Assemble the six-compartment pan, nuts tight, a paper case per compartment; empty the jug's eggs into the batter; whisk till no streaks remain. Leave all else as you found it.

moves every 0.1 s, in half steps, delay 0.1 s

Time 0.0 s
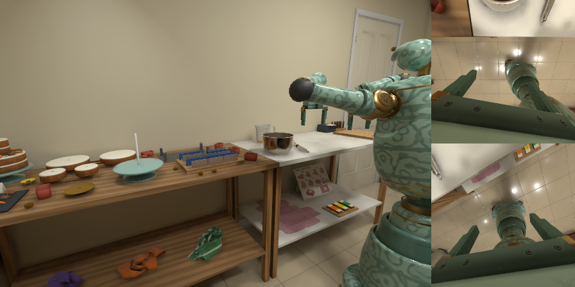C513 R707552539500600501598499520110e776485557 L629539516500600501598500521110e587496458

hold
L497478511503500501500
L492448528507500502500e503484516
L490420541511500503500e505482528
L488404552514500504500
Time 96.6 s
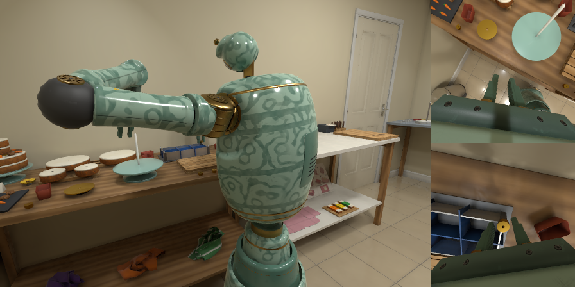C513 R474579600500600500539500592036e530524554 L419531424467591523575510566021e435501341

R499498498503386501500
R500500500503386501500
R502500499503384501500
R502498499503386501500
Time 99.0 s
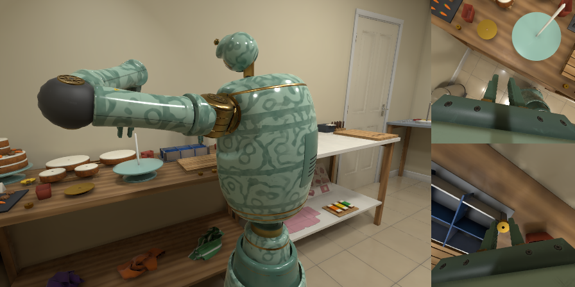C513 R473579600500600501554499584024e530524555 L419531424467591523575510566021e435502341

R501498497498614501500
R501498497496614501500
R501498497496614501500
R501498497498614501500
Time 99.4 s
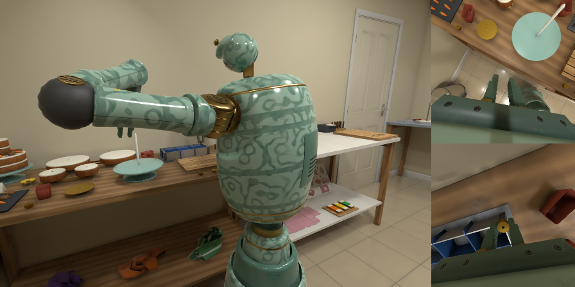C513 R474579600500600501599499512024e530524555 L419531424467591523575510566021e435502341

R501498497498616501500
R501498497498614501500
R501498497498614501500
R501498497498606501500
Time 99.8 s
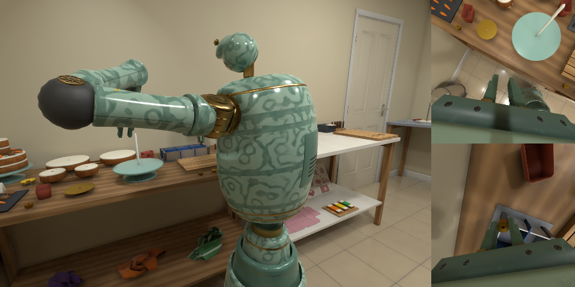C513 R474579600500600501566501425024e531523555 L419531424467591523575510566021e435502341

R501496497498568501500
R499496498498524501500
hold
hold
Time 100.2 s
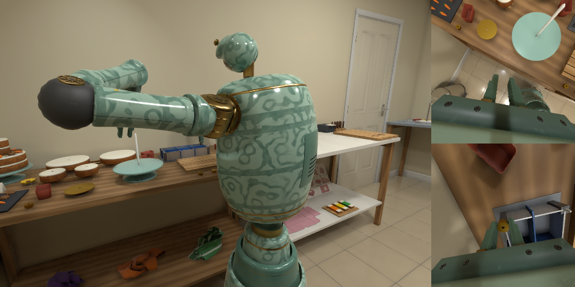C513 R474579600500600501540501409024e531523556 L419531424467591523575510566021e435502341

R499498498500452500512e497494499
R499498498500404500500
R502498499500386500500
R502500499501384502500
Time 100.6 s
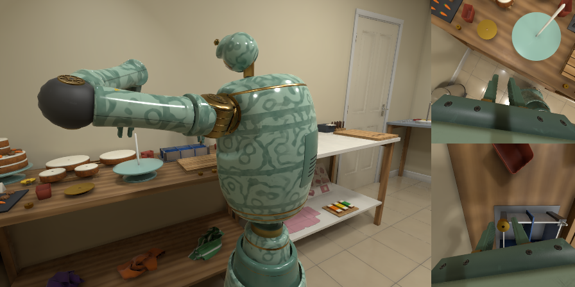C513 R474579600500600500577500436036e530523555 L419531424467591523575510566021e435502341

R503500501503386501500
R502500499502384499500
R500500500502386499500
R499498498501384502500
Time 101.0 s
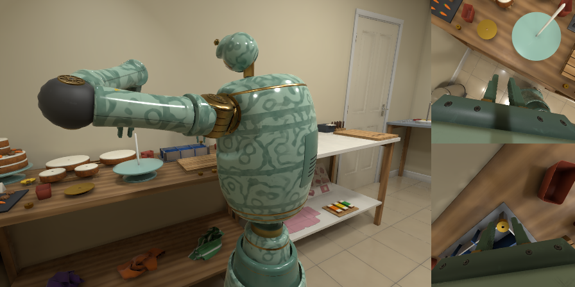C513 R474579600500600500598500518036e530524555 L419531424467591523575510566021e435502341

R502498499501384502500
R502498499502386499500e497496499
R499500498502386499500
R499498498503386501500
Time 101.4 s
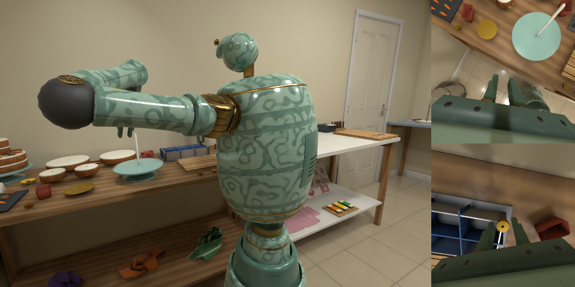C513 R474579600500600500549500587036e530524555 L419531424467591523575510566021e435502341

R500500500503384501500
R502500499503386501500
R501500497503386501500
R500498500500384500500
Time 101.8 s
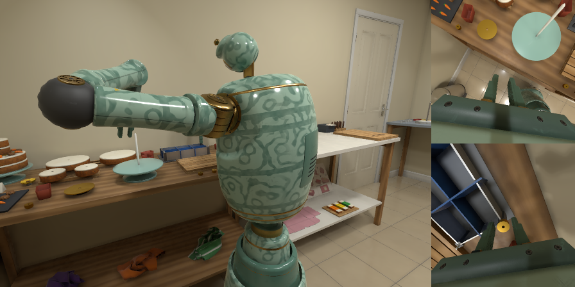C513 R474579600500600501465499594036e531526555 L419531424467591523575510566021e435502341

R500498500502384499500
R499498498503384501500
R504500499503386501500e506500504
R502500499501386502500
